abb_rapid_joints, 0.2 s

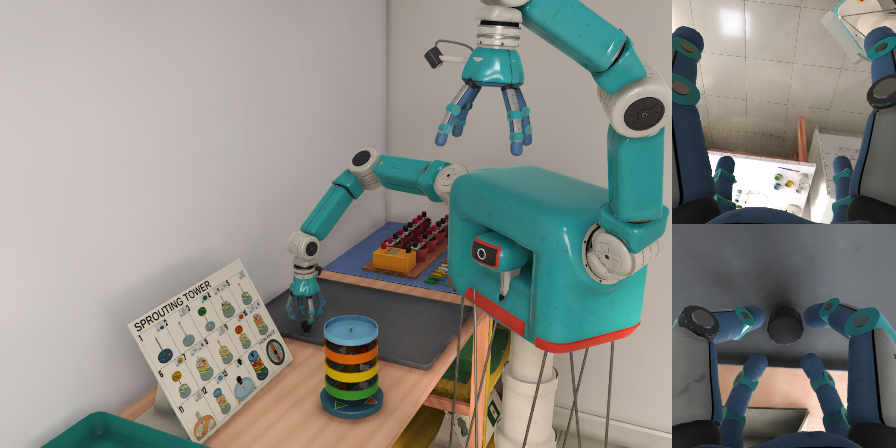R joints 49 86 -84 95 89 -52 -68, 365 -528 51, 0 -1 -100, 3 100 -1, 43, tips 0 -28 123, 28 0 123, 0 28 123, -28 0 123. L joints 161 52 -146 49 -29 116 -82, 394 335 715, 9 0 -100, 0 -100 0, 126, tips 0 73 123, 73 0 123, 0 -73 123, -73 0 123. Torso joints 523. Base. Camera 974 1163 916, -37 -88 -31, -92 39 -2
T_ROB_R: MoveAbsJ [49.1,86.1,-84.3,94.9,89.3,-51.8,-68.4], vmax, fine, tool0;
T_ROB_R: g_MoveTo 42.8;
T_ROB_R: Set_thumb [0.0,-27.9,122.6];
T_ROB_R: Set_index [28.0,0.0,122.8];
T_ROB_R: Set_middle [0.0,28.3,123.0];
T_ROB_R: Set_ring [-28.1,0.0,123.1];
T_ROB_L: MoveAbsJ [160.9,52.1,-145.6,48.7,-29.1,115.8,-81.7], vmax, fine, tool0;
T_ROB_L: g_MoveTo 126.1;
T_ROB_L: Set_thumb [0.0,72.7,123.1];
T_ROB_L: Set_index [72.8,0.0,123.1];
T_ROB_L: Set_middle [0.0,-72.8,123.1];
T_ROB_L: Set_ring [-72.8,0.0,123.1];
Set_torso [522.5];
Set_base [0.0,0.0,0.0];

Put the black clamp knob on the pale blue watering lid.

T_ROB_R: MoveAbsJ [47.7,84.0,-84.6,92.8,88.5,-50.3,-68.5], vmax, fine, tool0;
T_ROB_R: g_MoveTo 42.5;
T_ROB_R: Set_thumb [0.0,-28.0,122.6];
T_ROB_R: Set_index [28.4,0.0,122.6];
T_ROB_R: Set_middle [0.0,28.4,122.9];
T_ROB_R: Set_ring [-28.6,0.0,123.0];
Set_base [0.2,0.0,0.0];
